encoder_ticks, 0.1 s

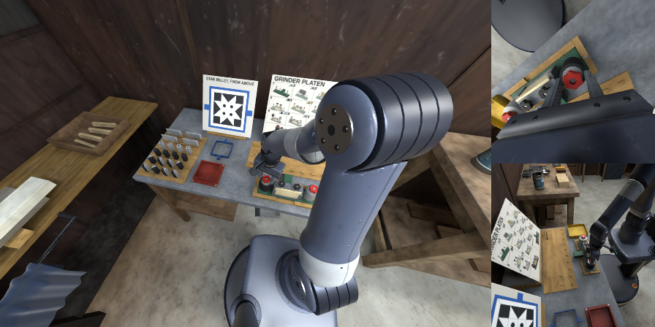R joints -27 28 107 0 46 -135, 382 163 99, 0 0 -100, 32 95 -1, 43. Torso joints 467. Base. Camera 12 170 703, 57 13 -81, 22 -97 0
1743,2362,3262,2047,2572,516,43,467,0,0,2048

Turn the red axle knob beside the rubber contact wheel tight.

1743,2360,3264,2044,2567,520,27,467,0,0,2048
